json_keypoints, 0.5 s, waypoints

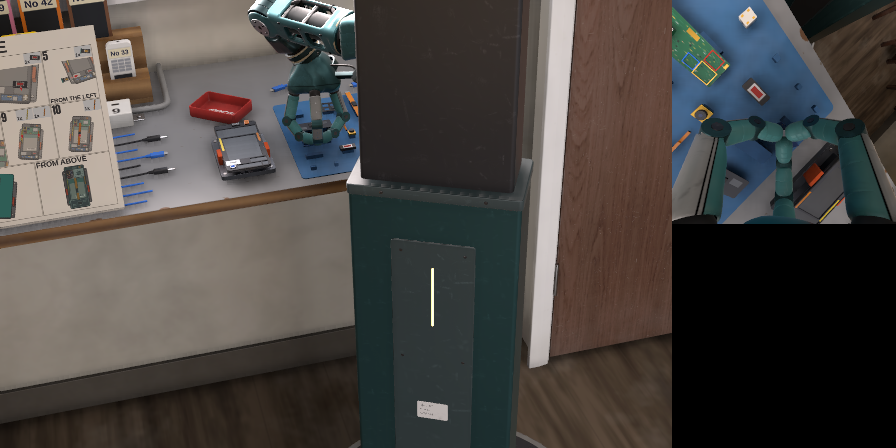R 230 282 18, -35 -12 -93, -72 67 19, 5, tips 0 -11 136, 9 5 136, -9 5 136. Base. Camera -1395 -237 979, 80 24 -55, 26 -96 -5
{"arm": {"points": [272.3, 296.6, 129.7, 239.1, 274.2, 15.9, 221.4, 290.7, 20.5], "thumb": [0.0, -10.6, 136.1], "index": [9.4, 5.5, 136.4], "middle": [-8.9, 5.2, 136.5]}, "base": [0.0, 0.0, 0.000]}

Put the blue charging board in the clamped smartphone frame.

{"arm": {"points": [225.7, 321.0, 144.0, 205.8, 305.5, 26.3, 190.3, 317.9, 29.0], "thumb": [0.0, -6.1, 133.1], "index": [3.0, 1.4, 131.9], "middle": [-1.9, 1.2, 130.5]}}
